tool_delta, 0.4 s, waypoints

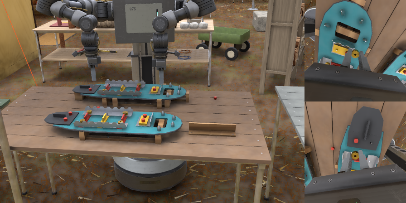R -330 603 1682, -1 100 0, -24 0 97, 21. L 29 604 1614, 1 100 0, -1 0 -100, 22. Base. Camera 734, -1 41 91, 100 3 0

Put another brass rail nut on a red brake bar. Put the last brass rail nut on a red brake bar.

R429540503500500432479 L406488500500500424479 B500500500
